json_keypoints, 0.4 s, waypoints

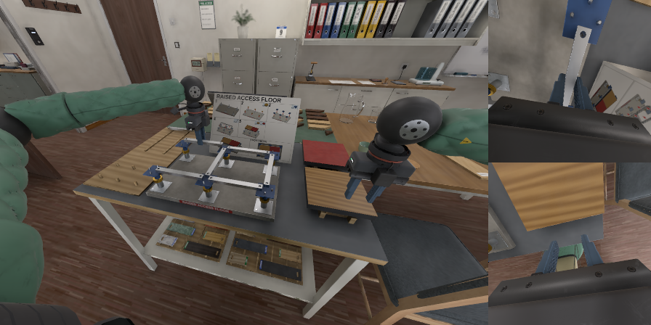R 499 -220 123, 0 0 -100, -3 -100 0, 42. L 715 330 107, 0 0 -100, 100 -3 0, 17. Base. Camera 146 19 454, 78 17 -60, 21 -98 0
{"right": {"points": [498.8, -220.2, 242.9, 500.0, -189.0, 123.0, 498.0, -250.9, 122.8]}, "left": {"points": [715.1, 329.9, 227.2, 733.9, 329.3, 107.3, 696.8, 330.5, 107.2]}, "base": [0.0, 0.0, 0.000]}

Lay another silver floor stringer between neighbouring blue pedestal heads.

{"right": {"points": [498.8, -220.6, 242.9, 500.0, -189.2, 123.0, 498.0, -251.1, 122.8]}, "left": {"points": [715.9, 330.2, 221.8, 729.7, 329.8, 101.8, 702.6, 330.7, 101.7]}}
